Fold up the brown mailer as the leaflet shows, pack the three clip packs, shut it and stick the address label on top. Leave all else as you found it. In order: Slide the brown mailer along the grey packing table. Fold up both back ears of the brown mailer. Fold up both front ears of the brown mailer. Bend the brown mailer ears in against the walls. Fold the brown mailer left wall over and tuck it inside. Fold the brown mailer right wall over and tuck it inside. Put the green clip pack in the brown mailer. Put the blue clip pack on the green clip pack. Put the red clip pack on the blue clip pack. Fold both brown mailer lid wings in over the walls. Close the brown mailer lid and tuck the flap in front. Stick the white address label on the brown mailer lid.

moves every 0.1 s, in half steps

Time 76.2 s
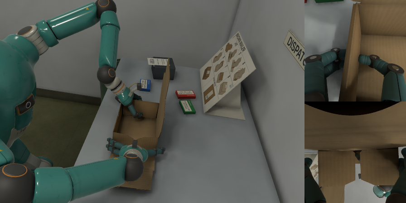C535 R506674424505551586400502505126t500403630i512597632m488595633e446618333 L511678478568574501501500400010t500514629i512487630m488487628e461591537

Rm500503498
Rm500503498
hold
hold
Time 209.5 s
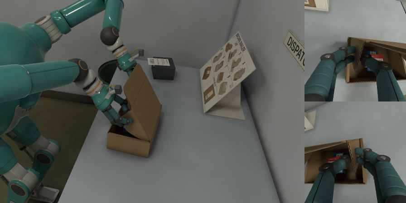C535 R497646427572569501483519403000t500491645i512506646m488508647e417586365 L508646480565569468474481405000t500510645i512494646m488492647e463585570

R477540501499488483500 L479540508492512485500
R485536502501492487500 L485536505494508489500
R490526502501494493500 L490526505495506493500
R494518500501496496500 L494518503497504497500i500502500
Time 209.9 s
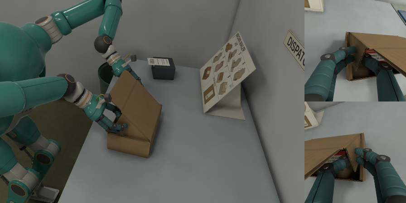C535 R493653427579561506492521403000t500491645i512506646m488508647e416592360 L504652481568562461466480408000t500510645i512495646m488493647e463591575

hold
Ri500498500m500488495
R501502501
hold
Rt500507497m500491496
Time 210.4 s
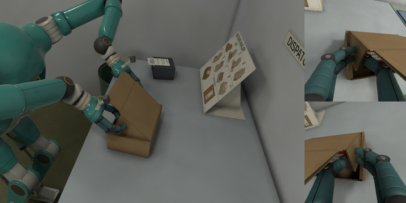C535 R492654427579561507493521403000t500491645i512507646m488508647e416593360 L504653481568561460465479409000t500510645i512494646m488493647e464592575

R499500499t500502499i500499500m500497499
R497498497t500499500i500501500m500501500
Rt500498500i500502500m500502500
Rt500497500i500504500m500503500
